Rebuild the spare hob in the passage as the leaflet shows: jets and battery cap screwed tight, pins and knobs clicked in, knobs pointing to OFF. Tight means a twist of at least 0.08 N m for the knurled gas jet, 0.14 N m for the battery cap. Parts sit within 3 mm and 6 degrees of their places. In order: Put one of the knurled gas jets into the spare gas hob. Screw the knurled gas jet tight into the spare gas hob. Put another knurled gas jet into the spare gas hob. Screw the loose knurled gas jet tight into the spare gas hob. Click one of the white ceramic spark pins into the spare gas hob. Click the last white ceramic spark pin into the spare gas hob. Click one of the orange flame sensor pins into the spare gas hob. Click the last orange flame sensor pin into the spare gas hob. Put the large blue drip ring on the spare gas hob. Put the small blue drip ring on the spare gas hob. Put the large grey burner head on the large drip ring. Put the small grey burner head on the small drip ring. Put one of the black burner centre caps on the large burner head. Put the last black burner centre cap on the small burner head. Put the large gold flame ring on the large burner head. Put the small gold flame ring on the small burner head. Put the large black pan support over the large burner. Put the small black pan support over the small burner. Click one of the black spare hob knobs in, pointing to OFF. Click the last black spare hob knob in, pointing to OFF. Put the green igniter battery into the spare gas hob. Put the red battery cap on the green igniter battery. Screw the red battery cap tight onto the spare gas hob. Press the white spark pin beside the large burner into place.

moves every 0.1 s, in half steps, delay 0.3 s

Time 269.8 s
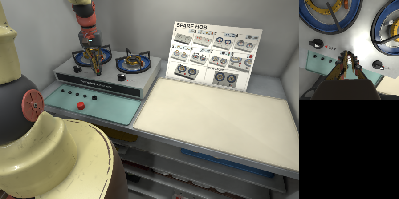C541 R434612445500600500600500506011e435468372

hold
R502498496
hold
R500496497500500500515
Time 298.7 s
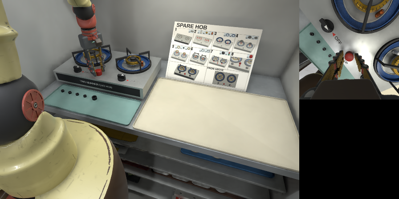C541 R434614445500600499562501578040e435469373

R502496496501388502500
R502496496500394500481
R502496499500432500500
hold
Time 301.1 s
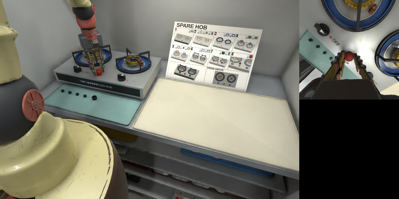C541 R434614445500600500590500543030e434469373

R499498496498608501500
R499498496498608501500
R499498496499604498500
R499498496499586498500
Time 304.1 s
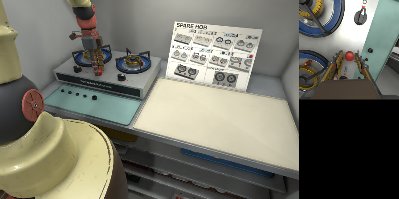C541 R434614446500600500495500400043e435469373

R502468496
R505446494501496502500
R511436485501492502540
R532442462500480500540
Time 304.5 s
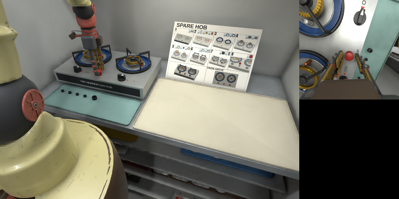C541 R434612445500600500494500400043e435468372

R552458439500466500540
R568472423498456501540
R571478418500454500540
R572480415499452498540
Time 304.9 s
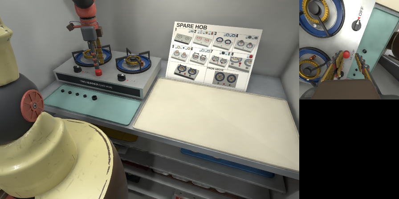C541 R440600438500600501509501400043e437459361

R571480414499452498534
R570480416499452498500
R571482418499452498500
R573482417499452498500
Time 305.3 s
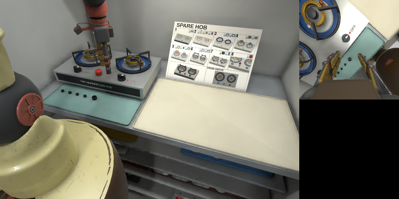C541 R453597423499600501538501408069e441455350

R572482415497454500500
R572480415497454500500
R570482419499454498500
R561484428499460498500
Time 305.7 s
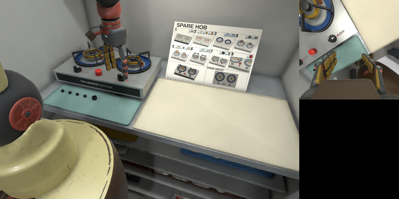C541 R468593406499600501568501426090e445450337

R551486441499468498500
R535490460499476498500
R523494473498486497500
R511496487498494497500
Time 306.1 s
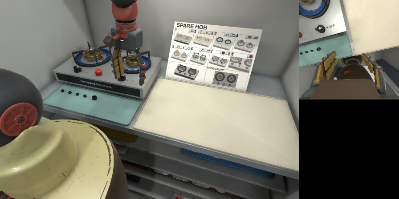C541 R482590390499600501587502451090e446447326

R504496495499498498500
hold
hold
R488498511500500500460
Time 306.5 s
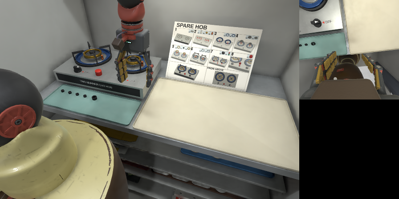C541 R486589385499600500591501459090e446446323

R477500527500500500460
R464500546500498500460
R451502565
R436504582500498500460
R426504596501498502460
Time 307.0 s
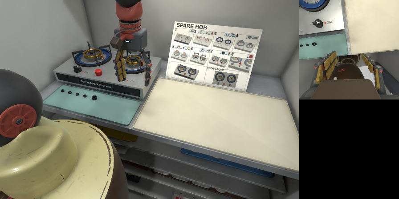C541 R483590389500600500591500459088e446447326

R420504603501498502461
R418504605
R418504605504498502500
R419504606504498502500
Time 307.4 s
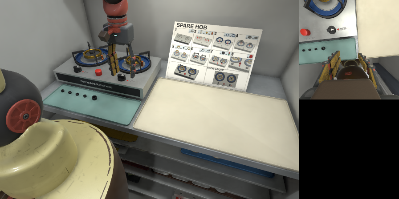C541 R469591408500600499592499461056e445450339

R418504605502498503500
R419504606502498503500
R419506606502496503500
R419504606
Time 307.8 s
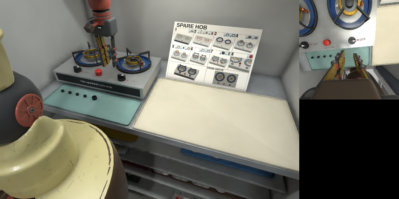C541 R452592430501600499592499462030e440455354

R419504606
R419504606504498502500
R421504605
R421504605503498500500
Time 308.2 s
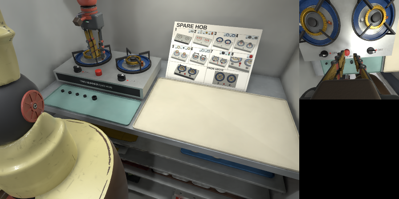C541 R434594453500600499593499464030e433464371

R422504604501496502500
R424506600
R437512583
R451518565504498502500
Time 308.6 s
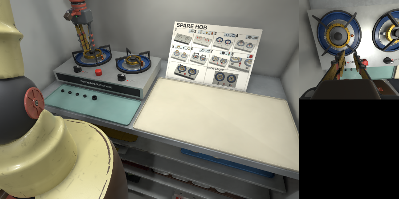C541 R417595476501600499594499465030e425477387

R467518544
R482514526
R494506509
hold
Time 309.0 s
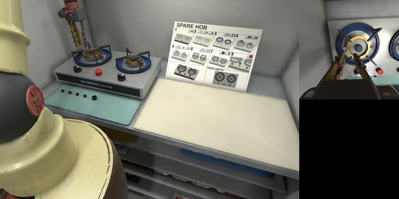C541 R405598492500600498594499467030e420488396

hold
hold
hold
hold
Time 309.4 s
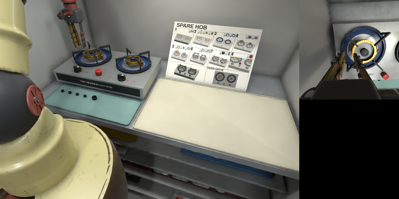C541 R402601495500600500594500467030e419492398

hold
R500496497
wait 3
R494502502
R486508505
R484514505
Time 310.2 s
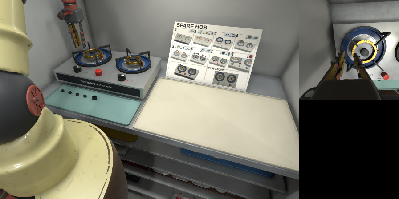C541 R402601495500600500594500467030e419492398

R486514505
R493512500
R500512497
R504508495
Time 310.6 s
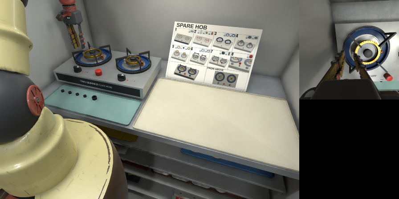C541 R399604497500600500594500467030e417496400

R503504498
R500502497
R500504497
R502506496
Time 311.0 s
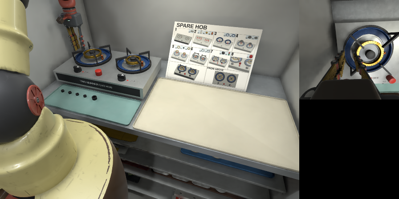C541 R398606497500600500594500467030e417497401

R502510496
R502512496
R502512496
hold
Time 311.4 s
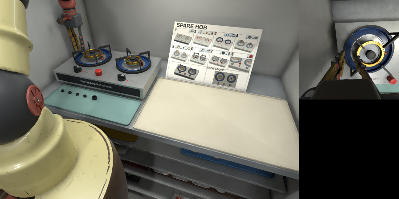C541 R398607497500600500594500467030e417498401

R501506494
hold
hold
R499498496
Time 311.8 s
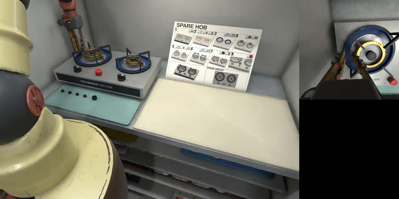C541 R399609497500600500594500467029e417498401

R500494497
R500490497
R502490496
R502488496
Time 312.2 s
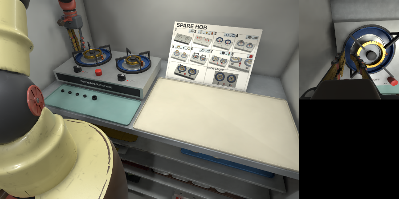C541 R398609497500600500594500467029e417498401

R502486496
R502486499
R503486498
R506484495
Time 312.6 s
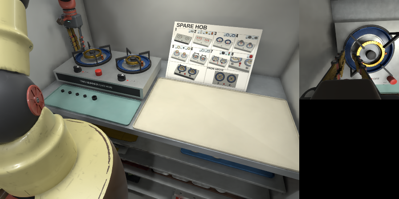C541 R398607497500600500594500467030e417498401

R511478492
R516482488
R521488487
R514494492
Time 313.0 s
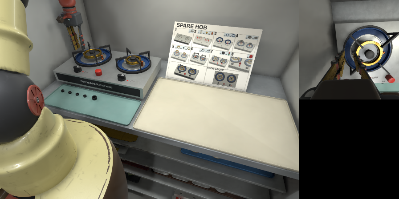C541 R399604497500600500594500467030e418495400

R506496495
hold
hold
hold
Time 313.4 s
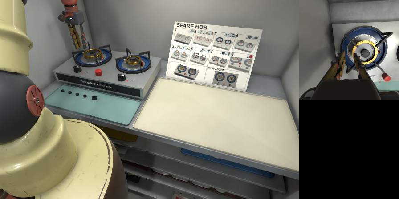C541 R402603495500600500594500467030e419494399

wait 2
R499502498500502500470
R497506500
R496510501
R497506502
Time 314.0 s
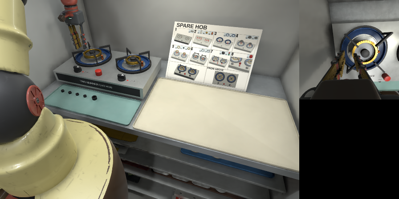C541 R402603495500600500594500467030e419493399

hold
R500496497
hold
hold
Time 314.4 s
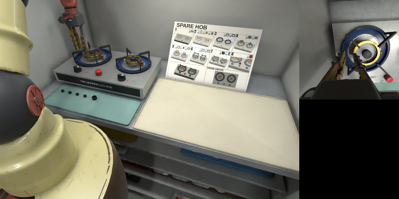C541 R401606496500600500594500466025e418496400

hold
hold
hold
hold
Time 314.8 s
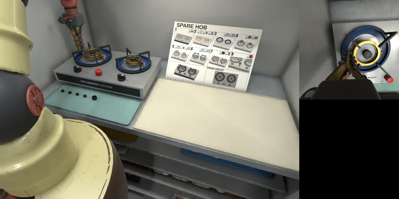C541 R401606496500600500594500466000e418496400

hold
R502502499
R502508499
R503510498
R502506496
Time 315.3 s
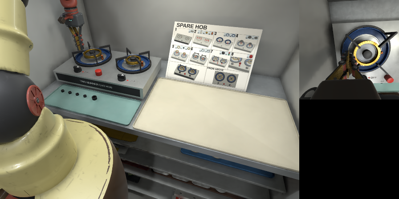C541 R401606496500600500594500466000e418496400

R502504496
R502504493
hold
R505506494
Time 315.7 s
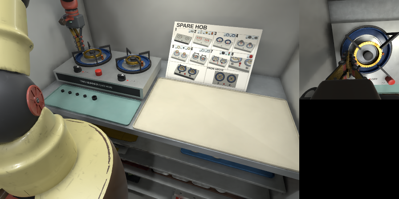C541 R401608497500600500594500466000e418497401

hold
R505508494
R502510493
R502512493
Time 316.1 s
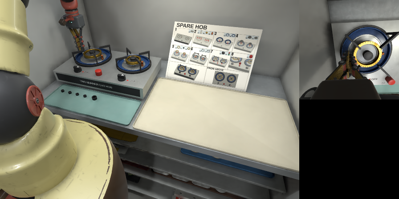C541 R401608496500600500594500466000e418497401

hold
hold
R502512493
R502514493
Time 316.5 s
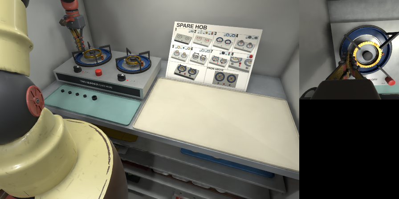C541 R402608496500600500594500466000e418497401

R502516493
R502516493
hold
R501516492
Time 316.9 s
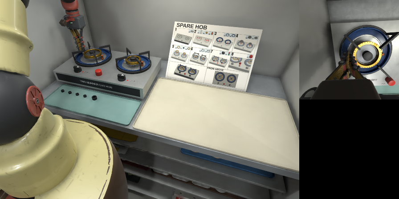C541 R402609496500600500594500466000e418497401

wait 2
R502510493
R502502493
R502496493
R501490494
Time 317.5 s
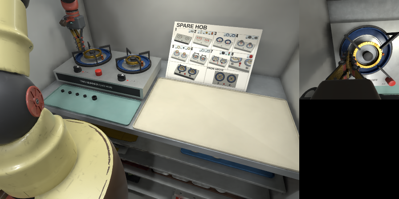C541 R402609496500600500594500466000e418497401

R501482494
R501474494500500500530
R502470493
R504474492
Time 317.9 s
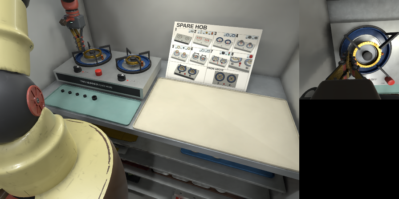C541 R402608496500600500594500466000e419497401

R504484495
hold
hold
R500496497
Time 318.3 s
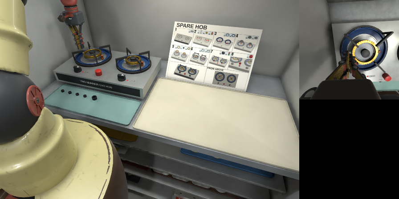C541 R402603495500600500594500466000e419494399

hold
hold
hold
hold
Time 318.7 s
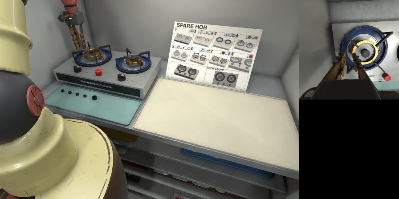C541 R402603496500600500594500466030e419494399

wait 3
R500498497500486500486
R502498499502472499500
R502500499503458500500
R502500499501448502500
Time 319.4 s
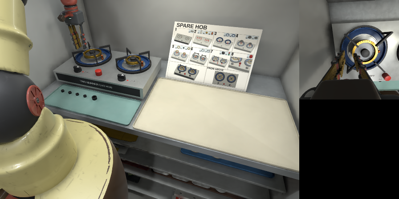C541 R402603495500600500594500467030e419494399

R502500499500442500500
R500502500500440500500
R500502500500440500500
R500500500501440502500
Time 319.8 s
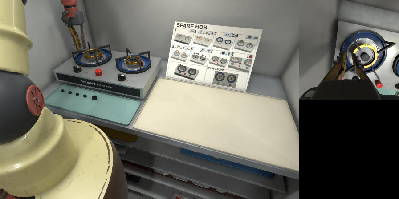C541 R402604496500600500600500494017e419494399

R501498502501440502500
R502498499500444500500
R502500499502458499500
R500498500503474500500
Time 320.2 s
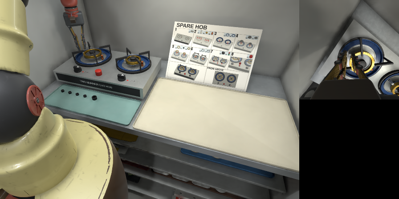C541 R402605497500600500590500543016e419495400

R500498497500486500500
hold
R502496496500500500500
hold
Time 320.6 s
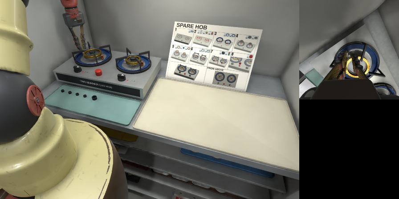C541 R401606497500600501576500566016e418496400

hold
hold
hold
hold
